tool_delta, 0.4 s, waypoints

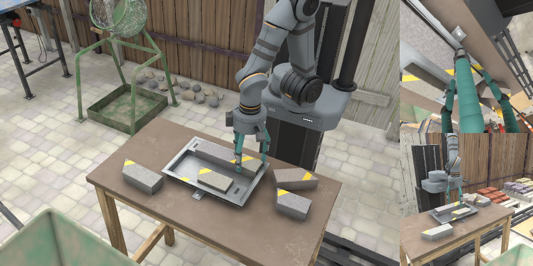R 137 809 882, 1 100 0, 52 0 85, 96. Camera 853, -1 62 78, 100 2 0

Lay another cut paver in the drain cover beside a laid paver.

R485494477
